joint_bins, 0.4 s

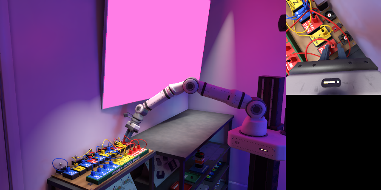R joints 58 67 58 39 37 -71, 552 -629 55, 52 -13 -84, -25 -97 0, 25. Torso joints 557. Base. Camera 1582 673 654, -66 -73 -18, -74 67 0

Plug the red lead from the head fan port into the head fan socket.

130 118 139 129 128 125 57 128 128 128 128
